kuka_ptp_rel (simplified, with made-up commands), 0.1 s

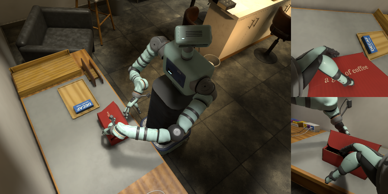R joints 33 20 -43 126 32 -93 105, 435 30 95, 15 56 -81, 99 -5 15, 81, tips 13 -10 103, 18 89 104, 4 89 105. L joints 75 35 -56 64 116 -72 81, 601 15 107, -43 -72 -54, -80 4 60, 81, tips 14 10 102, 18 -89 104, 4 -91 105. Torso joints 220. Base. Camera 821 569 1210, -39 -45 -81, -83 56 9

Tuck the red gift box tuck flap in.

R: PTP_REL {A1 -0.30, A2 0.40, A3 -0.66, A4 -0.09, A5 -2.01, A6 1.59, A7 -0.39}
R: GRIP(80.0)
L: PTP_REL {A1 -0.64, A2 0.38, A3 0.19, A4 1.23, A5 -1.36, A6 1.50, A7 -0.44}
L: GRIP(72.0)
L: SET_thumb({thumb_x -0.6, thumb_y -1.3, thumb_z 0.0})
